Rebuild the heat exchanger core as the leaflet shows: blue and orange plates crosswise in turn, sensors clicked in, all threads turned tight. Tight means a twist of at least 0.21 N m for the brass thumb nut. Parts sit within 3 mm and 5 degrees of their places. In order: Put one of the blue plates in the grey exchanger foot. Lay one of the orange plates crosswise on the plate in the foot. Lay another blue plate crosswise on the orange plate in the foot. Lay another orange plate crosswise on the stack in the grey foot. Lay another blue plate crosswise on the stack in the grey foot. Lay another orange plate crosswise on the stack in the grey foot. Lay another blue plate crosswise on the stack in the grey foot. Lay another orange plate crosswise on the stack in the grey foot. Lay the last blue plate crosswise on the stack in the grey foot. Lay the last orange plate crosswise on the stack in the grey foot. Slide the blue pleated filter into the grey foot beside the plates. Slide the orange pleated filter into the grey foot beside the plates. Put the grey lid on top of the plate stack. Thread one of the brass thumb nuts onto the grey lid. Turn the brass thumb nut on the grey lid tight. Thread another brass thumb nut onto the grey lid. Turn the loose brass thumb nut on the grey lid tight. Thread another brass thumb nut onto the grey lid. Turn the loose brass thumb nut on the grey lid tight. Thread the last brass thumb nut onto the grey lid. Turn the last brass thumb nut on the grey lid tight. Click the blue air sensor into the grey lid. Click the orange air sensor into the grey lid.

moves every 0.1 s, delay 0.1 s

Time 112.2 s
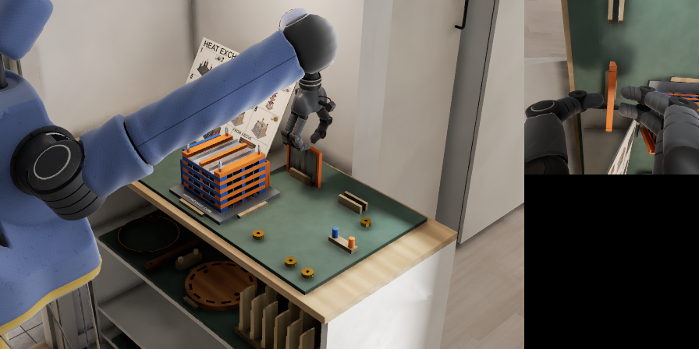C531 R535778747500600500426500432024t500476659i515522660m485522660e526660641

hold
hold
hold
Rt500505500i500496500m500496500
Rt500506500m500495500
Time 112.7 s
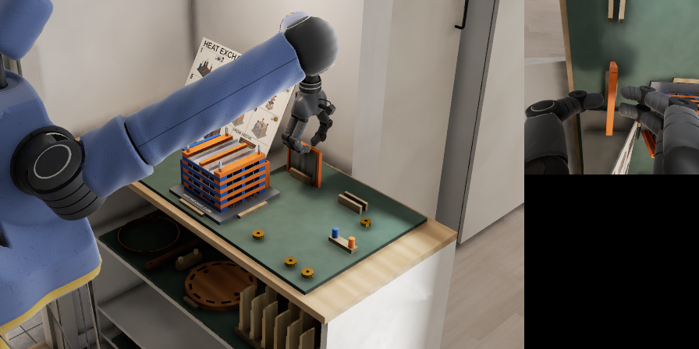C531 R535779747500600500426500432020t500478659i515521660m485521660e526660641

Ri500496500
Rt500504500i500496500m500495500
R498498500500501500500i500496500m500495500
Rt500503500i500496500m500495500
Rt500503500i500496500m500495500
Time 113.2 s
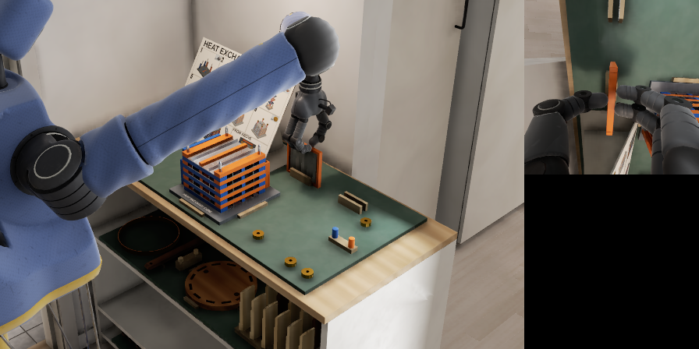C531 R535779747500600500426500433009t500484659i515515660m485514660e526660641

Rt500504499i500496500m500495500
Rt500504499i500496500m500495500
Rt500499500i500496501m500500499
Rt500501499i500500499m500498499
Rt500503498i500499499m500497498
Rt500505497i500498498m500496498
hold
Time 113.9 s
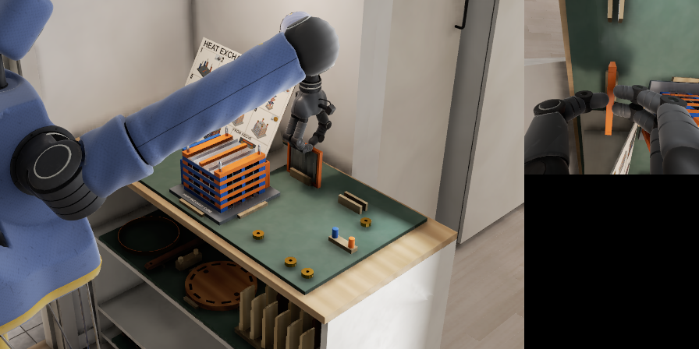C531 R535779747500600500426500433005t500485659i515512660m485512660e526660641

R499498500t500505497
R499497500
R498496500
R498496500
R498495500
R499491500
R498483500
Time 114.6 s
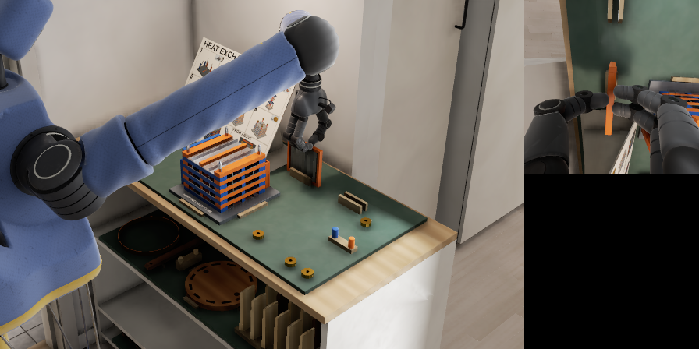C531 R535776746500600500426500433005t500485659i515512660m485512660e525659641

R497465500
R494448501e488475496
R485438500e483468495
R474436499e481467496
R466439499e482470496
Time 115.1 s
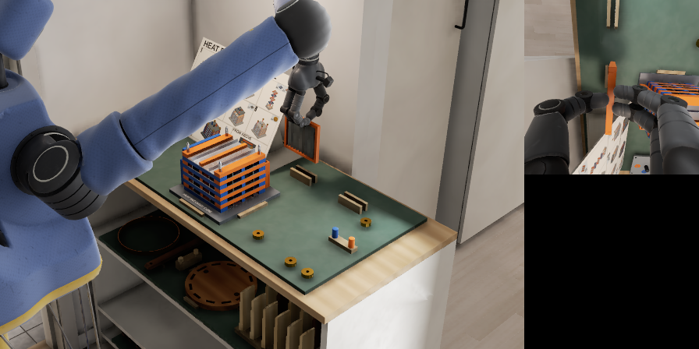C531 R529752746501600500426501433005t500485659i515512660m485512660e519645637

R463446500e482472497
R461465499e480472499
R460483500e482478500
R460500499500500501500e492491501
R461512499
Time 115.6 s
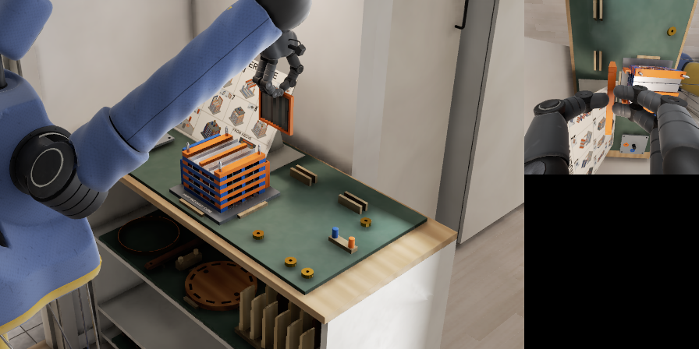C531 R508737745501600500426501433005t500485659i515512660m485512660e510632635

R463528499
R466539499
R475534499
R485521500
R492509500
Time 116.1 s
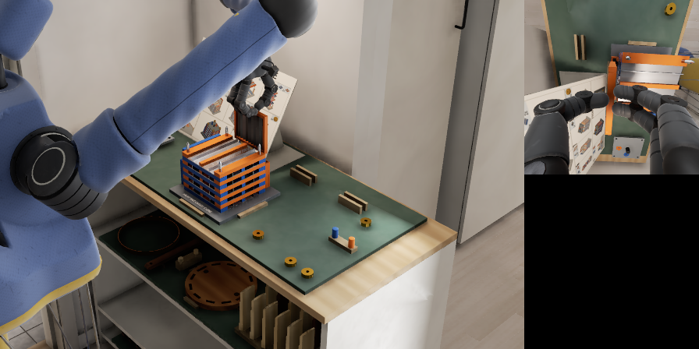C531 R495753745500600500426500433005t500485659i515512660m485512660e514639639

Re501501501
hold
hold
R501499496
R503500492500499499500
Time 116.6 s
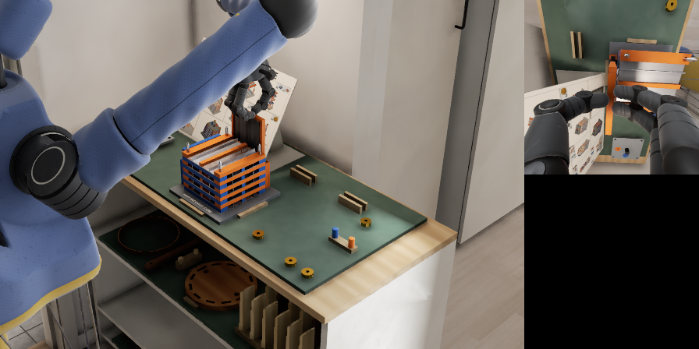C531 R496753744500600500426500433005t500485659i515512660m485512660e514639638

R503502492
R501504496
R499503499
hold
hold
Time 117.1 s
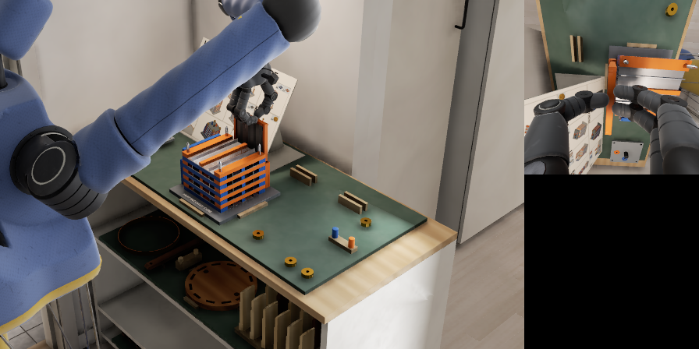C531 R497755742501600500426501432005t500485659i515512660m485512660e515640637

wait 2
R499499500
R499501500
R499505500
R499505500
hold
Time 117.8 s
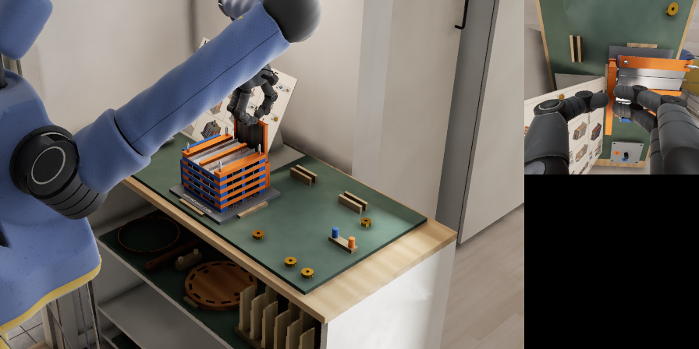C531 R497757742501600500426501432005t500485659i515512660m485512660e516641637

R498500500
hold
hold
R498506500
R498514500
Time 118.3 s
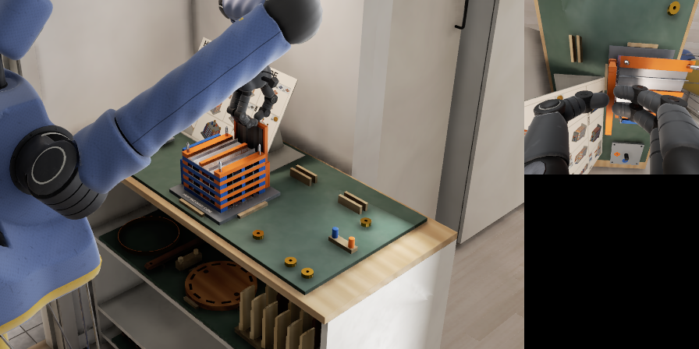C531 R497757742501600500426501432005t500485659i515512660m485512660e516642637

R499521500
R499523501
R499524500e507514505
R498523500e506513505
R498517500e505511504
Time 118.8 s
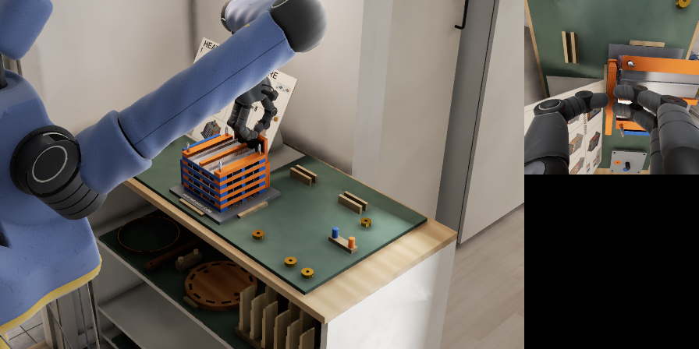C531 R497769742501600500426501432005t500485659i515512660m485512660e519648641

R498510500e505508502
R499504500
hold
hold
R498500500t500504498m500497499
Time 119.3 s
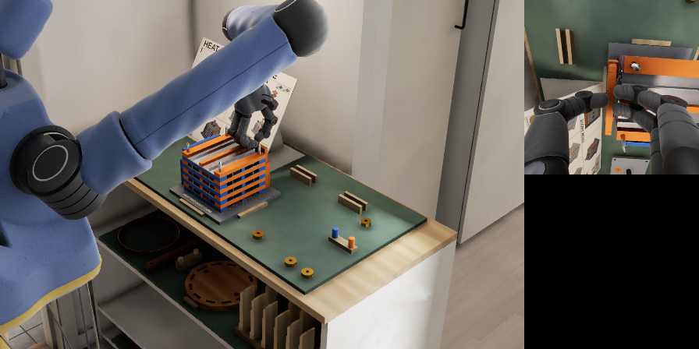C531 R497774742501600500426501432005t500485659i515512660m485512660e520650641

Rt500501499i500499499m500499499
Rt500499500i500501500m500501500
R498498500t500498500i500503500m500503500
R498492500t500496500i500504500m500504500
R498484500t500495500i500505500m500506501
R494474503t500491500i500510500m500511500
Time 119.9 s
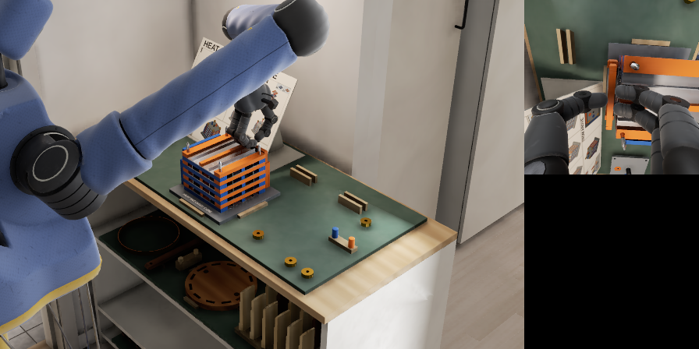C531 R497771742501600500426501432012t500481659i515515660m485515660e520648640

R487469508
R473476518e486487517
R460487528i500503500e484492531
R451496534e482497541
R449498535e482500542
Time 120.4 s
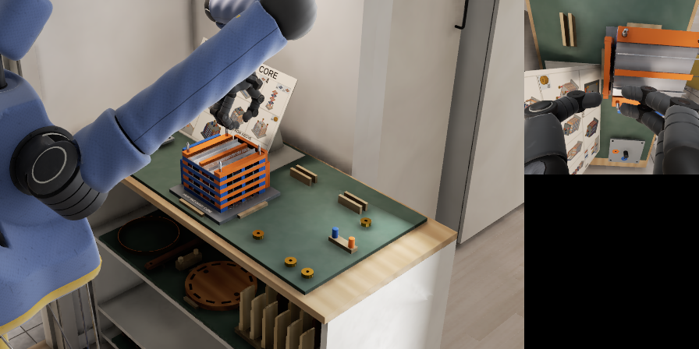C531 R482761752501600500426501432028t500474659i515524660m485524660e512643652

R447499534e480501543
R448499533e479502542
R448499534t500501499e477503543
R448498535501501501500e475504542
R448499535e473504542
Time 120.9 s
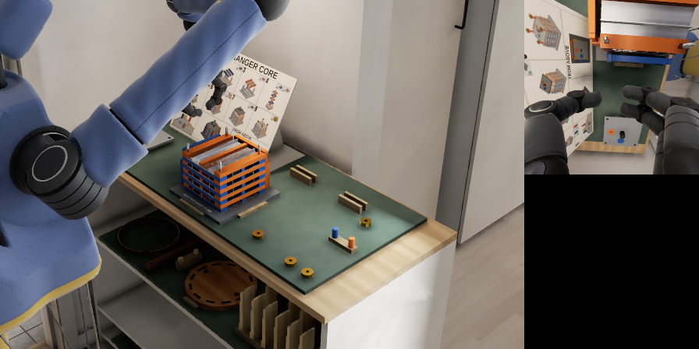C531 R455761770501600500426501433028t500474658i515524660m485525660e499642674

R447499534
R448499534
R448501534
R448510535e465513543
R448522534500501500500e464519545
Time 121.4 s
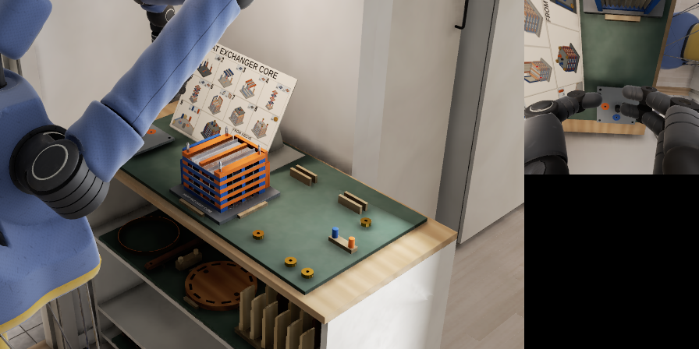C531 R428763788500600500426500433028t500474658i515524660m485525660e481645696

R450539533e466530547
R454552531e471538545
R466557523e480540537
R479552513e490537526
R491537504e499527514
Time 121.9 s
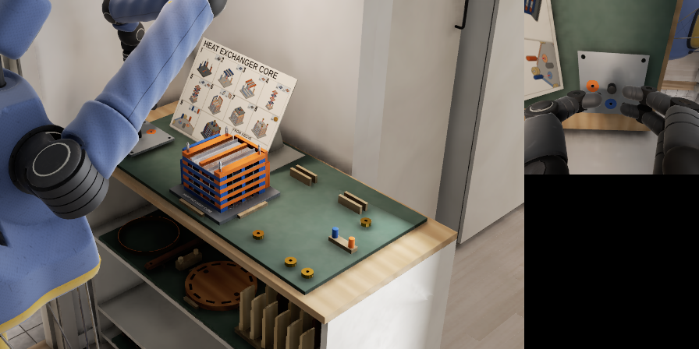C531 R407788802500600499425499434028t500474658i515524660m485525660e466662717

R497521500e503516506
R500507498
hold
R500499499
hold
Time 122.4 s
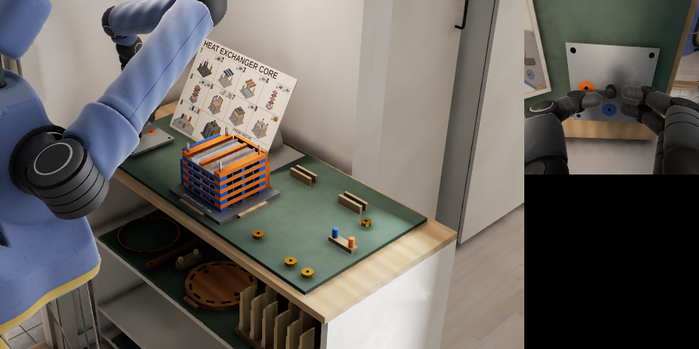C531 R407794802500600500425500434028t500474658i515524660m485525660e466666719

hold
hold
R500499499
R501499498
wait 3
R499507501
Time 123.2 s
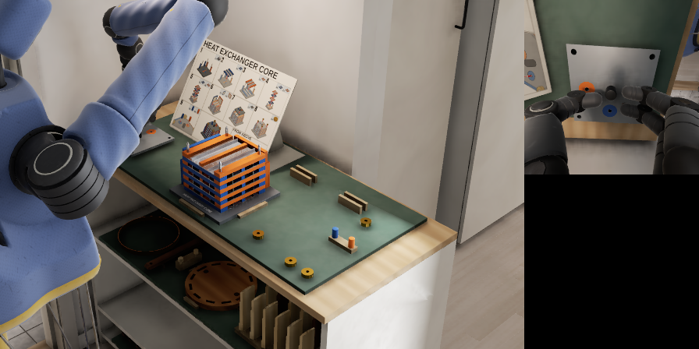C531 R407794802500600500425500434028t500474658i515524660m485525660e467666719

R499515502
R499518502
R499514501
R499508499
hold
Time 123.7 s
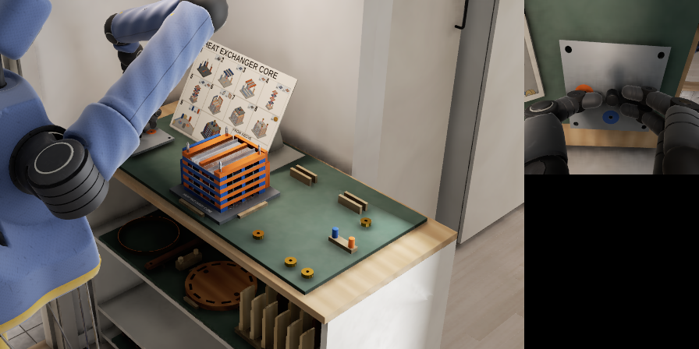C531 R407801803500600500425500434028t500474658i515524660m485525660e467671721

hold
hold
Rt500504500i500496500m500496500
Rt500505500i500495500m500495500
Rm500495500
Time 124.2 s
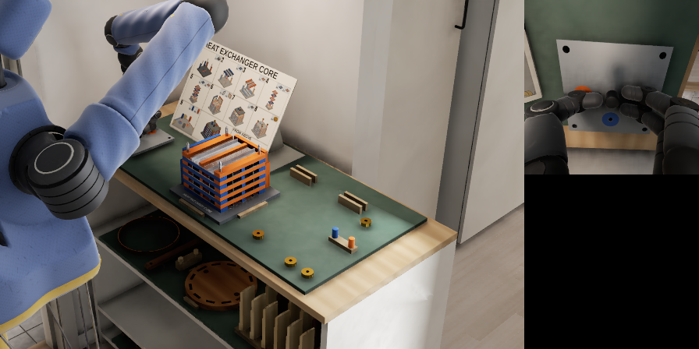C531 R407801802500600500425500434021t500478658i515521660m485521660e467671721

Rt500503500i500495500m500495500
Rt500502500i500495500m500495500
Rt500498500i500495500m500495500
Rt500497500i500495500m500495500
Ri500495500m500495500
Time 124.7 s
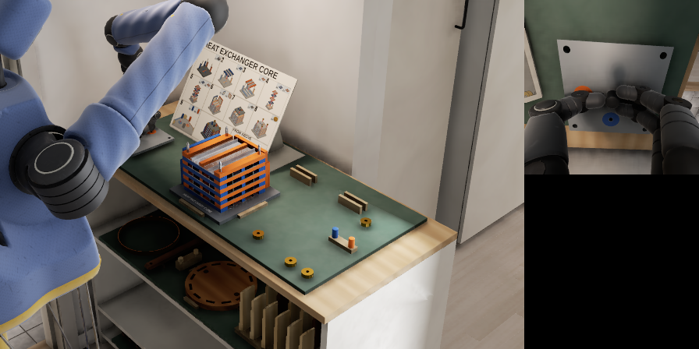C531 R407801802500600500425500434015t500478658i515515660m485515660e467671721

Ri500500501m500495500
Ri500501500m500495500
Rt500502500i500499500m500500499
Rt500505499i500497499m500499499
hold
Rm500498499
R499498499t500504498i500496498m500497498
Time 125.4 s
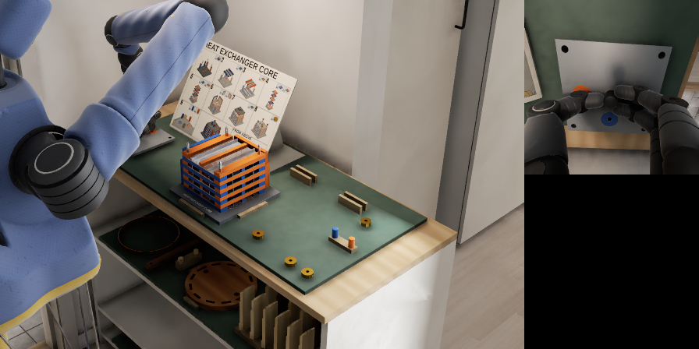C531 R407801802500600500425500434011t500479659i515513660m485511660e467671721

R499497499t500505498i500495498m500496498
R500496500
R500496500
R499495499t500506497i500494497m500495498
R499490499t500505498m500496498
R500482498t500506498
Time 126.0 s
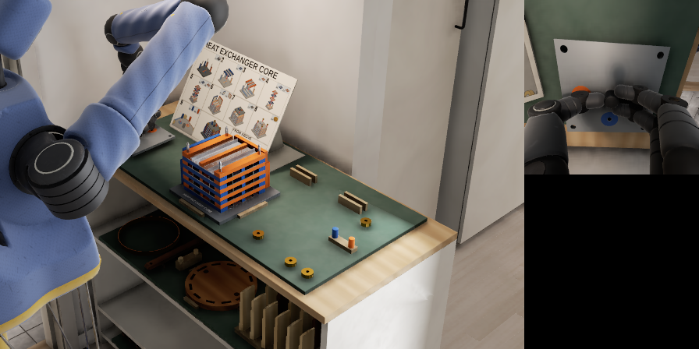C531 R407799802500600500425500434010t500480658i515513661m485511660e467670720

R505465493t500506497i500493496m500495497
R513448485e513467476
R526437471e524457462
R536434459e533455450
R543436453e537459443
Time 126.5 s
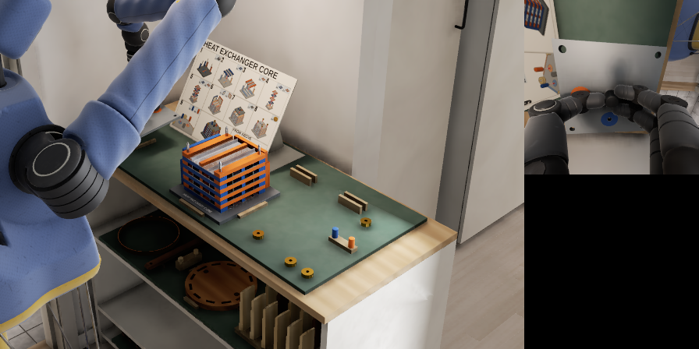C531 R419771789500600501425501434010t500480658i515513661m485511660e476652705

R545442451e536464441
R545459451e536474444
R543477452e536485448
R543491453e535494451
R544497453499499500500e534498450
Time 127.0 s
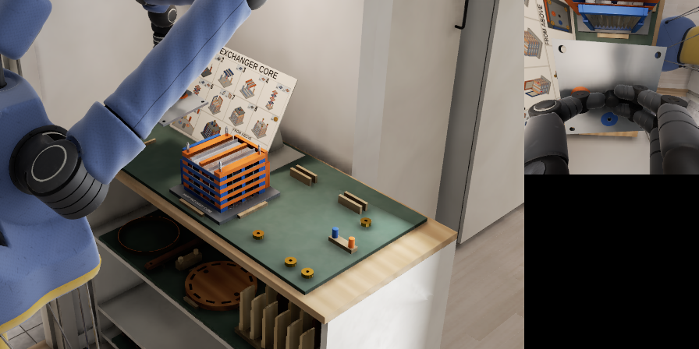C531 R441756767500600501425501434010t500480658i515513661m485511660e496640675

R544499452e533500449
R544499451e531501448
R543499451e528502448
R542499452e525503447
R541499454e522504447
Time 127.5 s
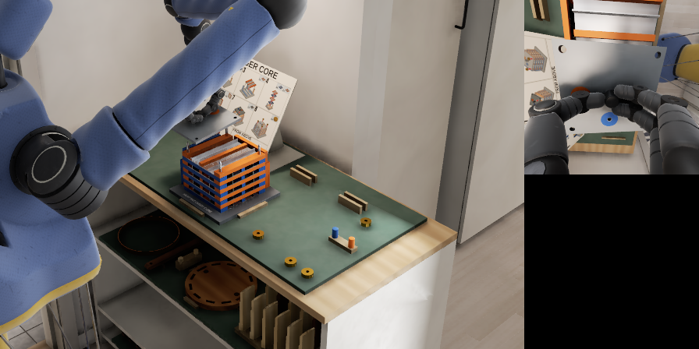C531 R464757742500600501426501433010t500480658i515513661m485511660e512640647

R537500459e518506452
R526504470e514508467
R514508483e509508484
R505507494
hold
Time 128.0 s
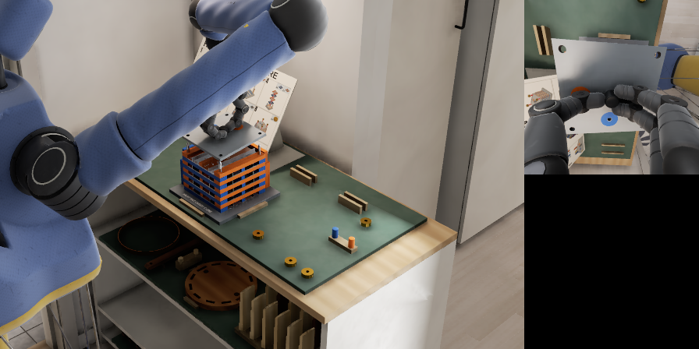C531 R477760729500600501426500433010t500480658i515513661m485511660e519643631

hold
hold
hold
hold
R498498501
R497498501
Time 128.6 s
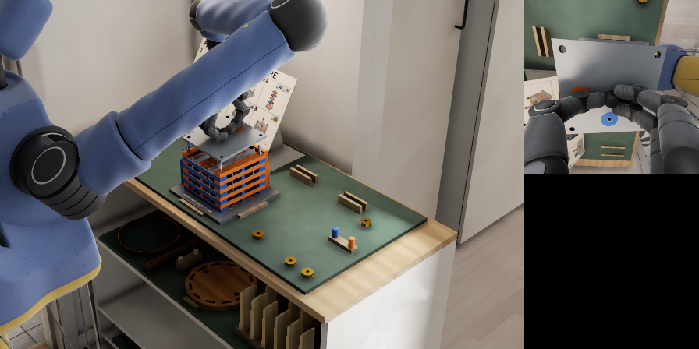C531 R477760729500600501426500433010t500480658i515513661m485511660e518643631

Rt500505498i500492495m500496498
hold
hold
R498500500496500504500
R498503500492500506500
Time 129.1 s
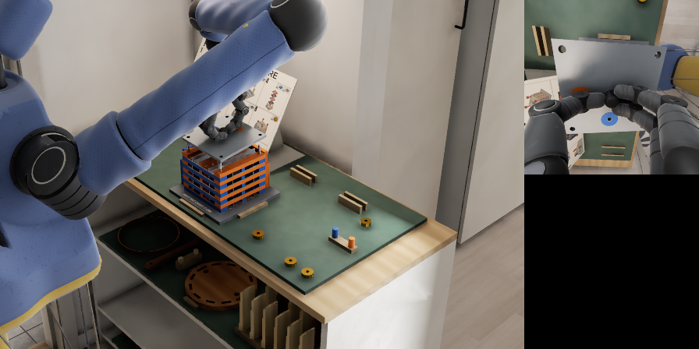C531 R477760729496600497426495433010t500480658i515513661m485511660e519643632

R498508501493500505500
R498510501497500503500
R499512500499500501500
R499514499
R498514500e504508505
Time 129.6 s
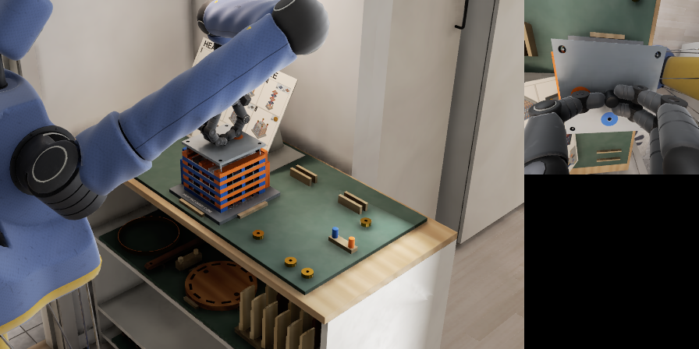C531 R476767729493599492426489433010t500480658i515513661m485511660e520648637

R498512500e503507503
R498506500e503505501
Re502503500
hold
hold
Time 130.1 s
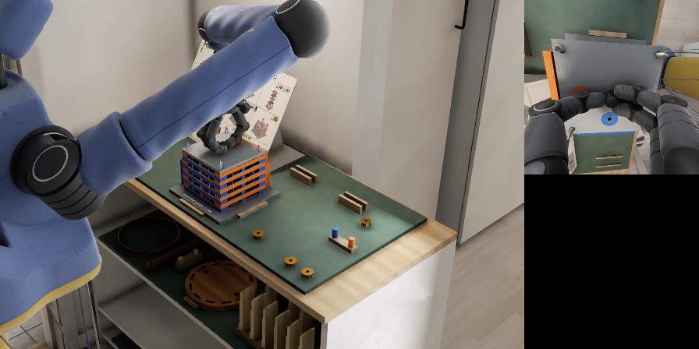C531 R476770729493599492426489433010t500480658i515513661m485511660e521649639

R499499500t500504499i500494496m500497499
R499500500t500501500i500498499m500499500
R499499500t500499500i500501500m500501500
R498497500t500498500i500502500m500502500
R498493500t500497500i500504500m500504500
R498489500t500496500i500505500m500505500
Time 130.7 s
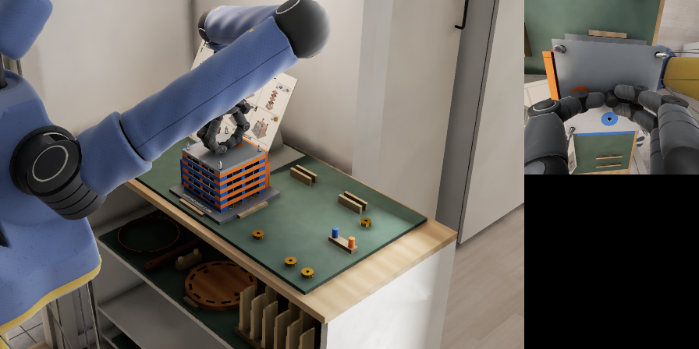C531 R476770729493599492426489433013t500478659i515514661m485513661e521649638

R499483500502500498500t500489499i500514499m500515499
R499479500504500496500t500490500i500513499m500515499
R498478499505500495500t500495500
R497481499505500495500m500505500
R498488500e497493491
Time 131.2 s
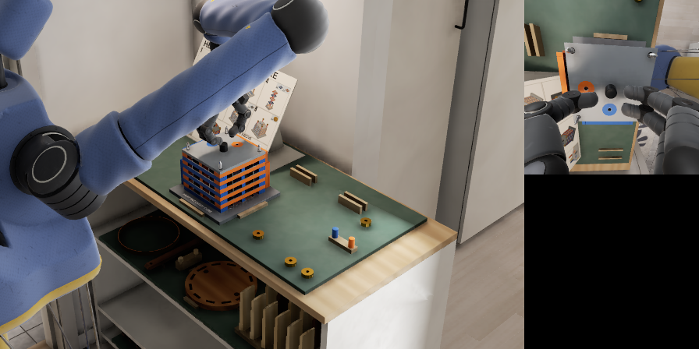C531 R476761728498600498426497433039t500468659i515529660m485529660e519644633

R498494501501500499500e498496496
hold
hold
B500500499
B500500489
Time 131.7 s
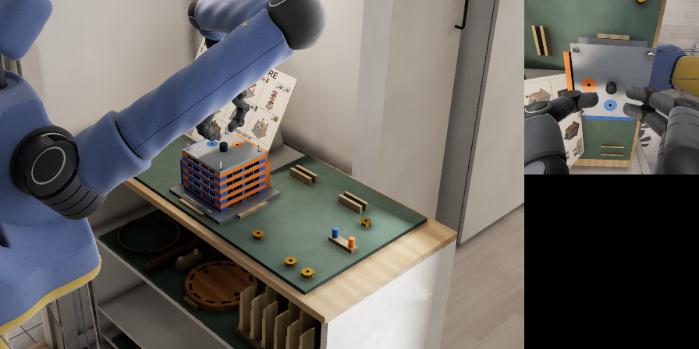C531 R476759729500600500426500433038t500469659i515529660m485529660e518642632

B500500472
B500500455
B500500444
R499499499 B500500440
B500500444
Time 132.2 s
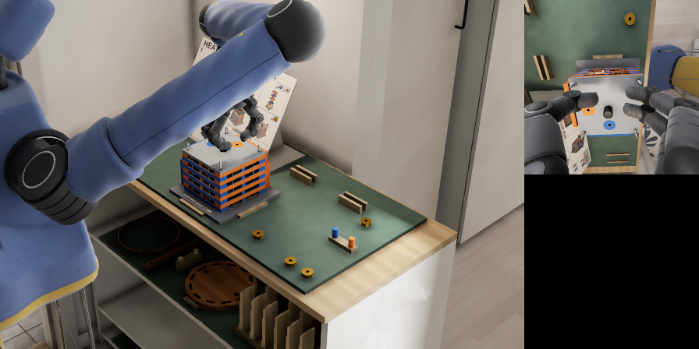C531 R488759710500600500417500444038t500469659i515529660m485529660e515642605

B500500456
B500500474
hold
hold
hold
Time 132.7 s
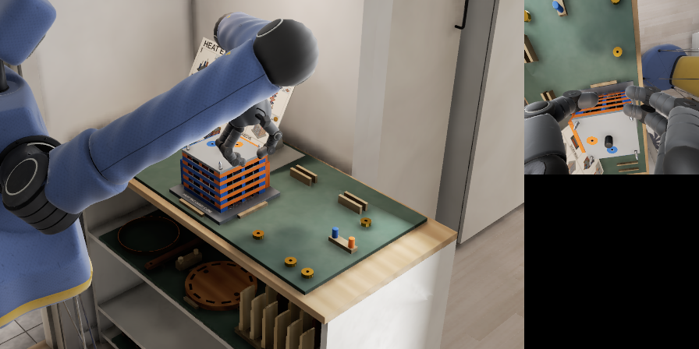C531 R495759696500600500412500453038t500469659i515529660m485529660e512642592

hold
hold
R498492500
R499486500500499500500
R499486498500494500500
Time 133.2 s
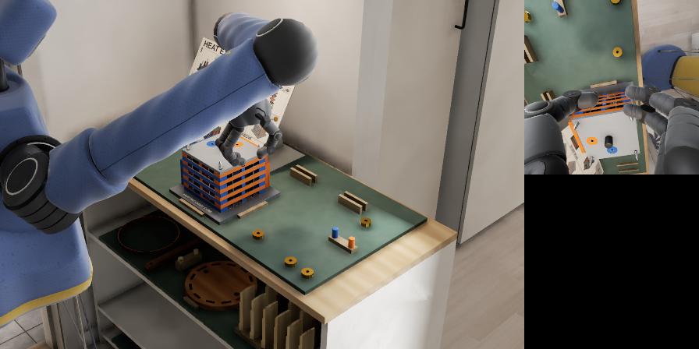C531 R495758695500600500412500453038t500469659i515529660m485529660e511641591

R500492495500487500500
R501496489500474500500e497496488
R503499484500462500500e496495484
R503504481500455500500e497498482
R503513480500453499500e500504483
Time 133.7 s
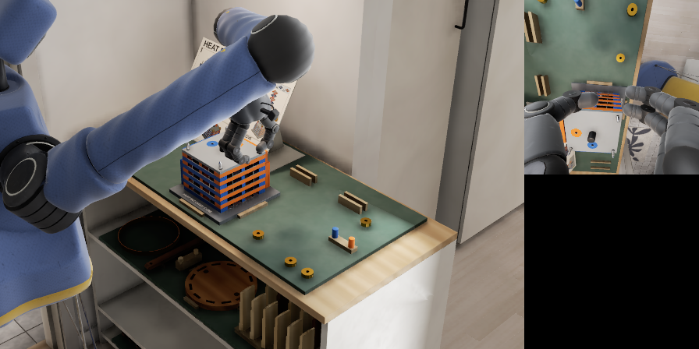C531 R497756689500600500447500415038t500469659i515529660m485529660e509638584

R503531480500453499500e507513487
R504548480500453500500e514522491
R504559481500454500500e518529495
R504562482500457500500e519532497
R501561485500466500500e519534502
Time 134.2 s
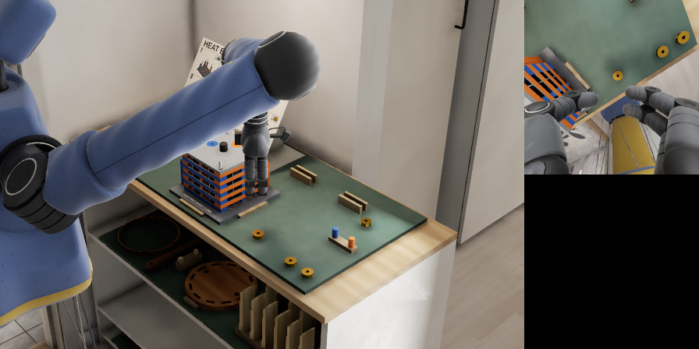C531 R499777680500600500521500402038t500469659i515529660m485529660e515649581

R500556490500478499500e519533505
R499539496501490499500e513525506
R498522499501497499500
R498508500
hold
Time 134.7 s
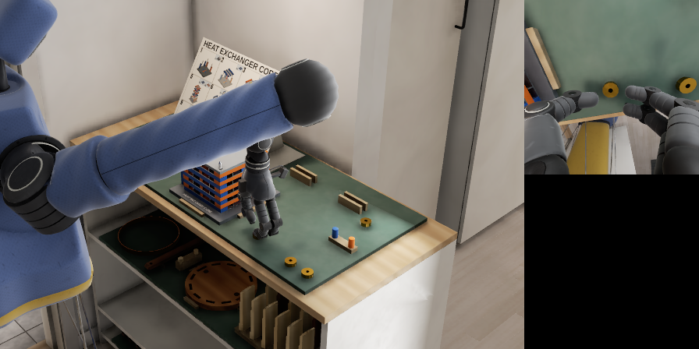C531 R500799676500600500547500412038t500469659i515529660m485529660e521659584

hold
hold
hold
R500505504
R501512506499500500500
